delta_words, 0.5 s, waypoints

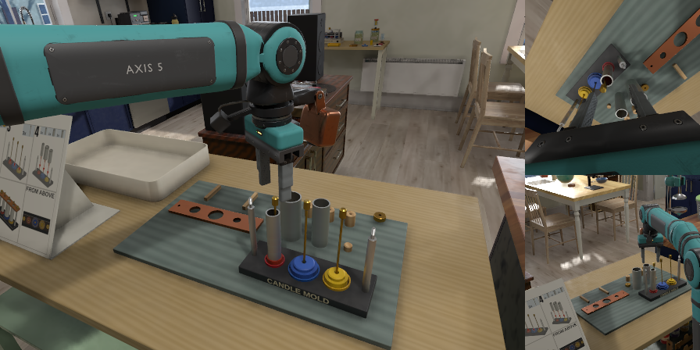R 7 293 501, 0 100 1, -50 -1 86, 58. Camera 489, -2 48 88, 100 5 0

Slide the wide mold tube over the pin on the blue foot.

R right 34 down 36 away 83 tipaway 0 open 5
